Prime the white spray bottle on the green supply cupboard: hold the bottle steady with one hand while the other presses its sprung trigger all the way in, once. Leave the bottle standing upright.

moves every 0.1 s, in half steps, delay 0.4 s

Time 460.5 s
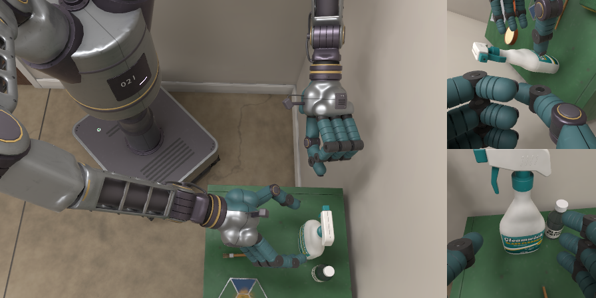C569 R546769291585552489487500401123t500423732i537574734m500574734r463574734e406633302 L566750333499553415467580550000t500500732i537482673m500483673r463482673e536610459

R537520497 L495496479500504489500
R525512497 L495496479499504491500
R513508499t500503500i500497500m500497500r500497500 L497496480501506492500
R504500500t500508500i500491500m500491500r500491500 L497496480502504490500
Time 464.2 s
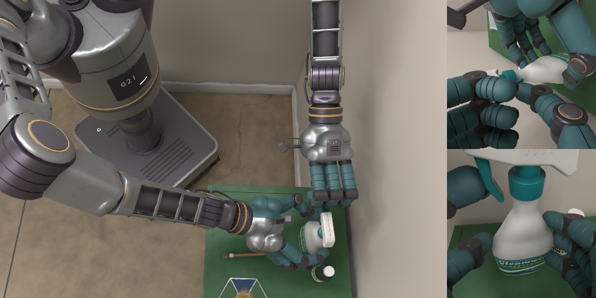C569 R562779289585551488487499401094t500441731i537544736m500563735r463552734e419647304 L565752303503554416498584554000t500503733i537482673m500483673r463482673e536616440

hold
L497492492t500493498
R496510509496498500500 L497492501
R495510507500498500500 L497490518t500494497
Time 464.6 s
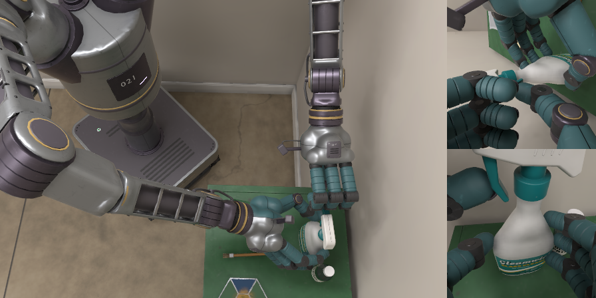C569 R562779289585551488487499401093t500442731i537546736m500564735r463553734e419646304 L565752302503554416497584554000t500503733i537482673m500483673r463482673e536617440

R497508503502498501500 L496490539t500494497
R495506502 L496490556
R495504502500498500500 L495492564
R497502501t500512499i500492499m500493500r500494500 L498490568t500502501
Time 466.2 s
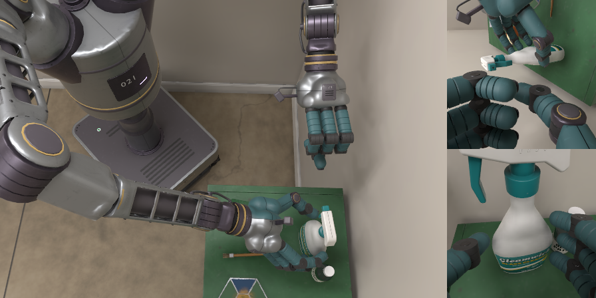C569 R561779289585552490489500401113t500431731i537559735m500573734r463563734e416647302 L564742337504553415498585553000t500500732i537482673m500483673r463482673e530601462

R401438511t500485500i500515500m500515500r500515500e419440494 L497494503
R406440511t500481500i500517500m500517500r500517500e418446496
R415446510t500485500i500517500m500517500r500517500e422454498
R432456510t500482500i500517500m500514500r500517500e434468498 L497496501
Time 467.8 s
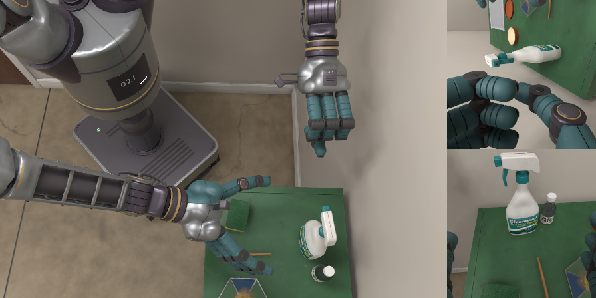C569 R522755294585552491489500401202t500380732i537617735m500617735r463616735e386618304 L564738343503553415498585553000t500500732i537482673m500483673r463482673e527597466

hold
hold
hold
hold
hold
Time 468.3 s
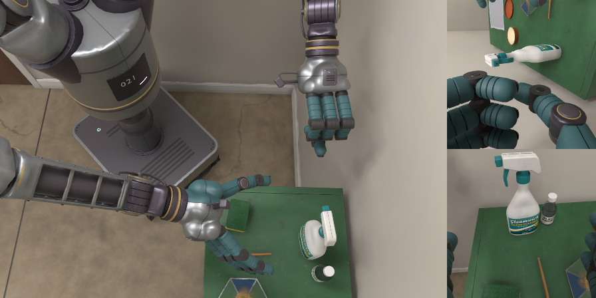C569 R523755294585552491489500401202t500380732i537617735m500617735r463616735e386618304 L564738343503553415498585553000t500500732i537482673m500483673r463482673e527597466

hold
hold
hold
hold
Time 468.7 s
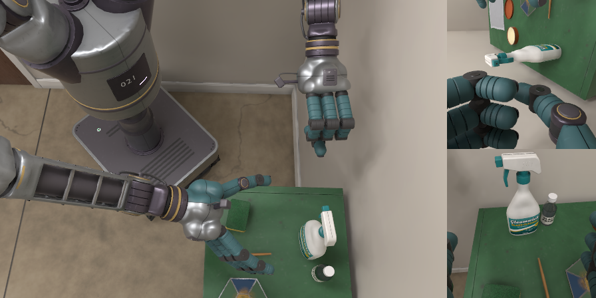C569 R523755294585552491489500401202t500380732i537617735m500617735r463616735e386618304 L564738343503553415498585553000t500500732i537482673m500483673r463482673e527597466

hold
hold
hold
hold
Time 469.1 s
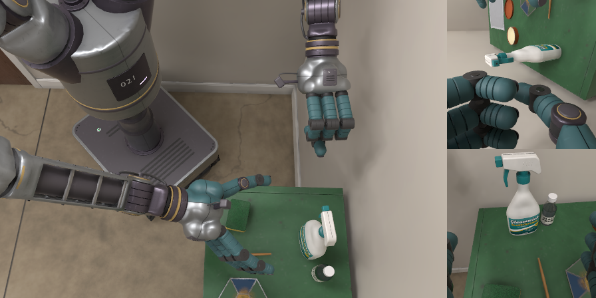C569 R523755294585552491489500401202t500380732i537617735m500617735r463616735e386618304 L564738343503553415498585553000t500500732i537482673m500483673r463482673e527597466

done
